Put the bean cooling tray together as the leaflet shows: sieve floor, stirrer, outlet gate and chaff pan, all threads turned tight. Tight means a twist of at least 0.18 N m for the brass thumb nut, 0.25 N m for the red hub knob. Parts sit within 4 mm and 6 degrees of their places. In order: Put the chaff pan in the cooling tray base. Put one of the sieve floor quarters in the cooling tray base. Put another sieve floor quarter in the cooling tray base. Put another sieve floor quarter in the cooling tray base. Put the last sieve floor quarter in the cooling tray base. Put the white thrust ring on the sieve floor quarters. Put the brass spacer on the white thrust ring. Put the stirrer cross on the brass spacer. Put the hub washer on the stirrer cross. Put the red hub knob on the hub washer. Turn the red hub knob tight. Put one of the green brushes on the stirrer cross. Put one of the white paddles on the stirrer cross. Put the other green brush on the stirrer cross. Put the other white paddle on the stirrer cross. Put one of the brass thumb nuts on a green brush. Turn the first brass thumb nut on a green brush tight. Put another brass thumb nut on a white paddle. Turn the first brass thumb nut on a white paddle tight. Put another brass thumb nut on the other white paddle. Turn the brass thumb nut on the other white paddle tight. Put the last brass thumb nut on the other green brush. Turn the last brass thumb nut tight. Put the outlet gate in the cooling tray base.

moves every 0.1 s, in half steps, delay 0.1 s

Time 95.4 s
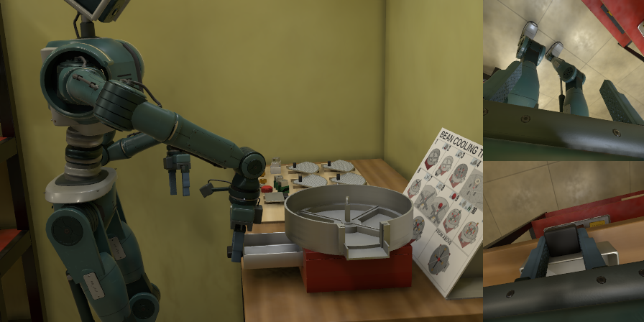C514 R487622534483598500497500600040e437530509 L439628672500597476546479414110e370595707

R510500499
R510498501
R508498502
hold
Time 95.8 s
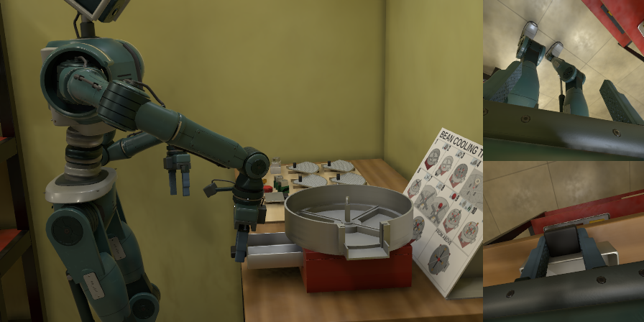C514 R489622534483598500497500600040e438531510 L439628672500597476546479414110e370595707

hold
hold
R510498499500500500509
R520500499500500498500
R526502501500500492500
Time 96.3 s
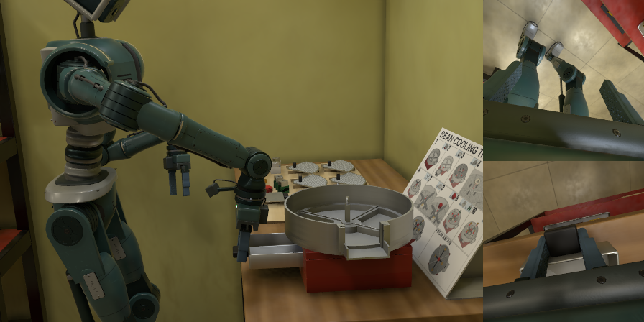C514 R492622534484599500497500600040e439531511 L439628672500597476546479414110e370595707

R526502501499500484500
R528498501501500474500
R530498500500500466500e475490483
R530498502502500462500
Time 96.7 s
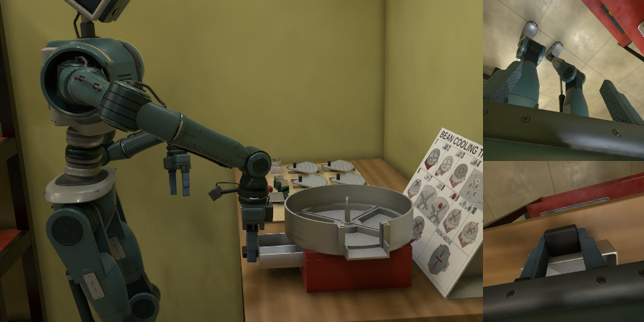C514 R497623534500600500497500600040e437531509 L439627672500597476546479414110e370595707

R530498502502500460500
R530498500502500462500
R532498500500500462500
R534496500500500460500
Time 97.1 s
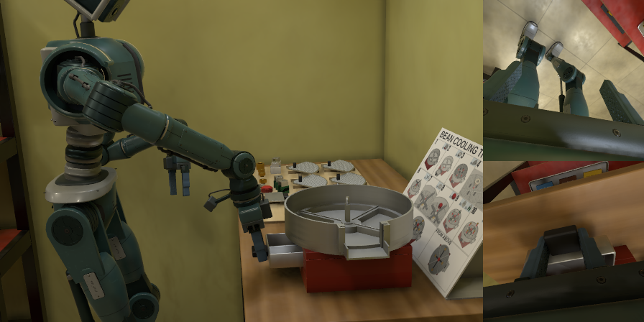C514 R504622535527596501497500600040e431530506 L439628672500597476546479414110e370595707

R534496500500500460500
R534496500502500462500
R536496500502500462500
R538494500500500460500
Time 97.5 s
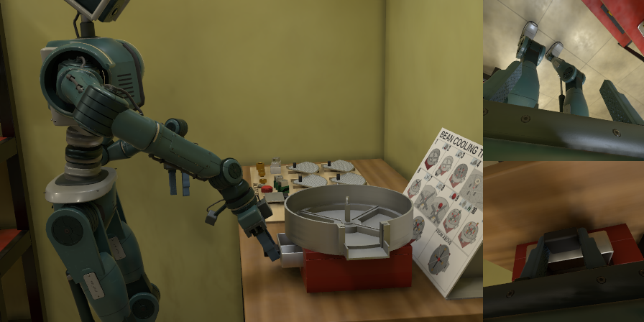C514 R512622535556583502497500600040e427533504 L439628672500597476546479414110e370595707

R536494500500500462500
R528496501501500472500
R520496501499500482500
R518496505499498486500e494524502
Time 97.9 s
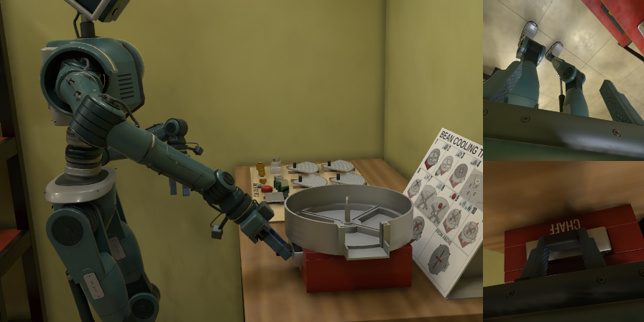C514 R517621535569572502497500600040e426537504 L439628672500597476546479414110e370595707

R518498507501498486500e482544503
R512500499499500488500e470550502
R504498494e478532501
Re490512501
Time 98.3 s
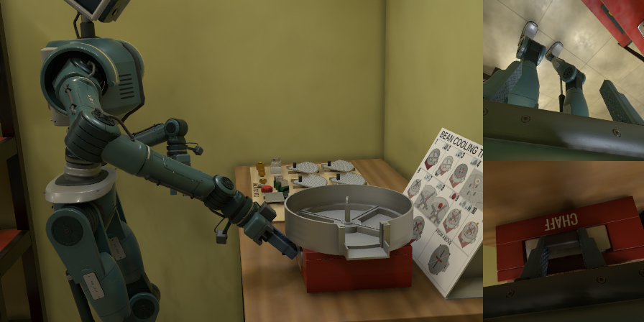C514 R520621535574567503496500600040e421545505 L439627672500597476546479414110e370595707

hold
hold
R502498500
R506498500
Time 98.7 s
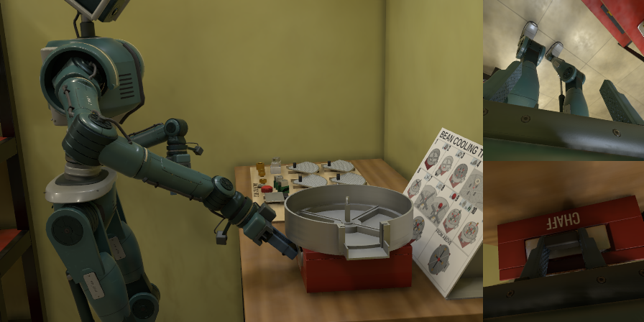C514 R520621535574567502496500600040e421546505 L439628672500597476546479414110e370595707

R510498499
R512500499
R512500501
R510500501
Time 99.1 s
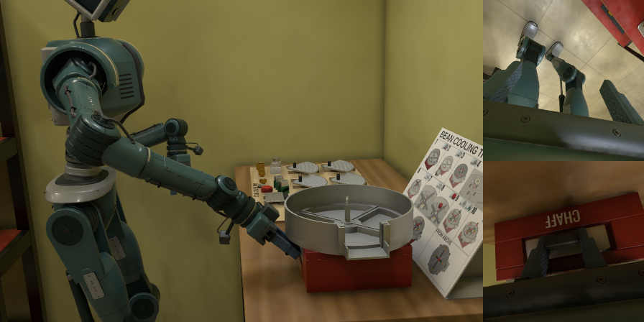C514 R522621535574567502497500600040e423546505 L439628672500597476546479414110e370595707

R510500501
R512498499
R500500500
hold
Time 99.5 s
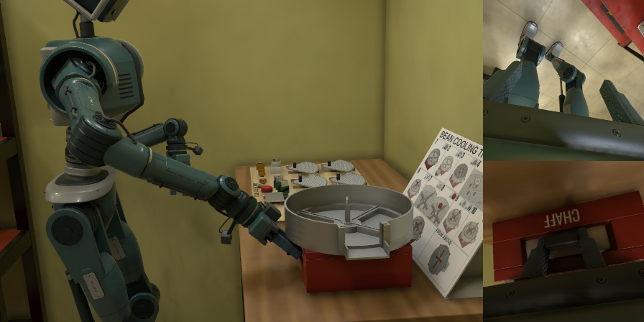C514 R522621535574567502497500600040e423546506 L439628672500597476546479414110e370595707

R500500500
hold
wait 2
R502500500500500500515
hold
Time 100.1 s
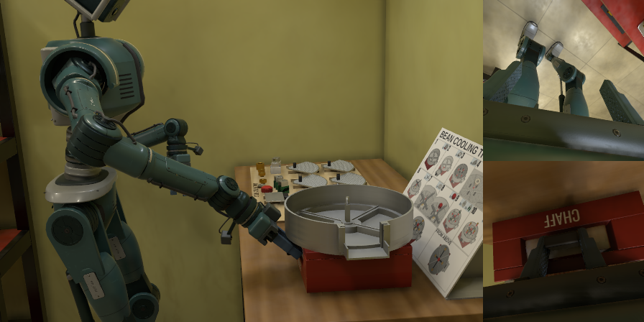C514 R523621535574567502497500600045e423546506 L439627672500597476546479414110e370595707

hold
R500500500
hold
hold
hold
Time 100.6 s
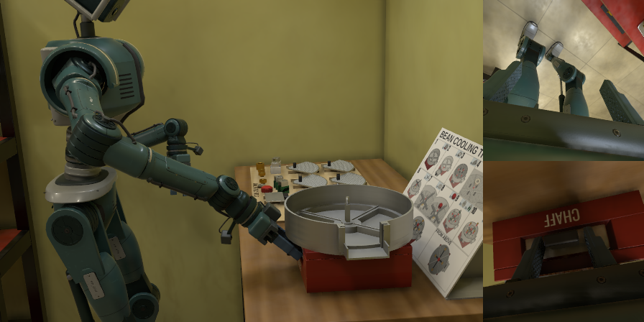C514 R523621535574567502497500600055e423546505 L439628672500597476546479414110e370595707

R480496499500500508500
R454488498499500518500
R426470496499502528500
R408454497500504536500
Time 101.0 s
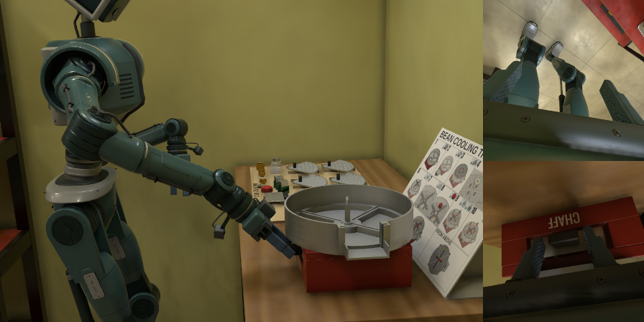C514 R512616534564577501498500600055e419540503 L439628672500597476546479414110e370595707

R412430497502516542500
R432410496504532544494
R469398490506554544500
R505402484510572542497
